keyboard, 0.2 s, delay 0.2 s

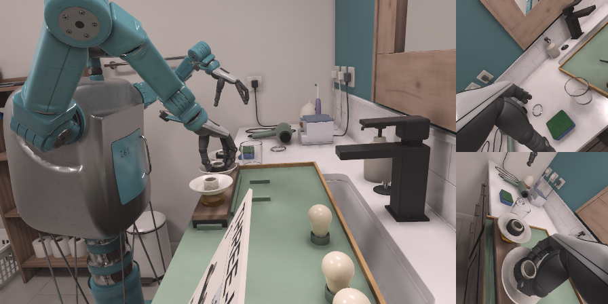R -53 259 785, -1 100 0, 81 1 58, 42, tips 15 18 124, 24 75 126, 6 75 126. L -2 142 1177, 0 100 0, -99 0 11, 96, tips 15 12 123, 21 -106 124, 4 -106 125. Base. Camera 368, -3 28 96, 100 9 0

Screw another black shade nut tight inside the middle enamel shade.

R> d1 e21 x14
